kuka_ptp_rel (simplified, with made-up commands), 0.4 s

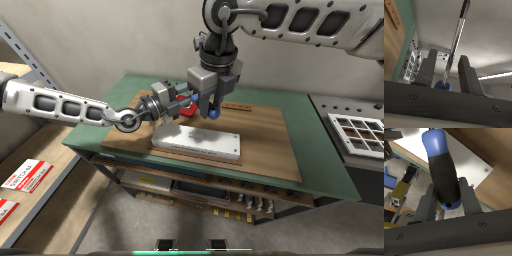R joints 99 25 -87 106 -80 94 -134, 388 -48 198, 0 0 -100, 58 -81 0, 33. L joints 95 39 -126 115 -62 -39 60, 480 -6 191, 58 -82 0, 5 3 100, 33. Torso joints 462. Base. Head 0 50. Camera 117 0 451, 64 0 -77, 0 -100 0

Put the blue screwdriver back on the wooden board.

R: PTP_REL {A1 0.19, A2 -0.04, A3 0.15, A4 -0.06, A5 0.21, A6 0.18, A7 0.02}
R: GRIP(22.5)
L: PTP_REL {A1 -2.09, A2 5.55, A3 2.56, A4 3.07, A5 -2.31, A6 2.97, A7 -1.43}
SET_torso({t1 -1.8})
